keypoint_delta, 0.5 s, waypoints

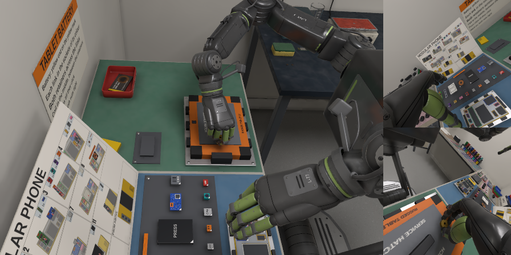R 129 669 598, 0 100 0, 41 0 -91, 11, tips 13 32 124, 24 60 125, 5 56 124, -9 40 61, -21 40 55. L 158 463 244, 0 100 0, 100 0 3, 96, tips 15 12 123, 21 -106 124, 4 -106 125, -13 -107 122, -28 -104 102. Base. Camera 710, 5 73 69, 100 -7 0

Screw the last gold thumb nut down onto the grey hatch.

R501499501519499490482499507t504519494i498489496m500493497r500501496l499501496 L500499500 B500500500
